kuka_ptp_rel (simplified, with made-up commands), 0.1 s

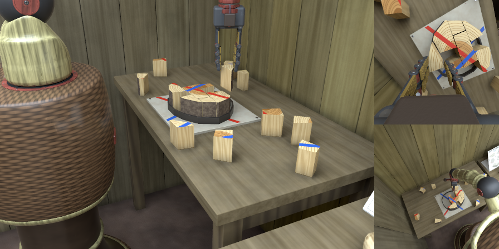R joints -16 15 34 90 0 41 118, 571 154 169, 0 0 -100, -98 20 0, 39. Torso joints 194. Base. Camera 258 -904 497, 15 88 -44, 98 -17 -1

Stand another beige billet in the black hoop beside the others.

PTP_REL {A1 -0.06, A2 0.72, A3 0.13, A4 -0.39, A5 -0.07, A6 -0.18, A7 0.13}
GRIP(34.3)
